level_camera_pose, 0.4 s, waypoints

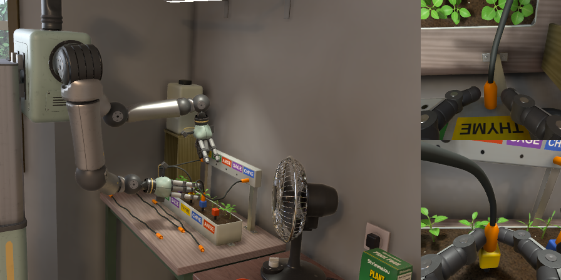R -49 614 1809, 93 15 35, 37 -19 -91, 7, tips 0 -13 144, 23 78 145, 0 12 146, -23 79 144. L -5 536 2013, 8 99 6, -42 -2 91, 20, tips 0 20 145, 23 -103 129, 0 -18 146, -23 -103 129. Base. Camera 751, 1 22 97, 100 -5 0
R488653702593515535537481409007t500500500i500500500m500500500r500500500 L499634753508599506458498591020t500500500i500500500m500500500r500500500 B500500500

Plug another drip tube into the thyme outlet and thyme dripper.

R488656701592516535537480409000t500529483m500458470
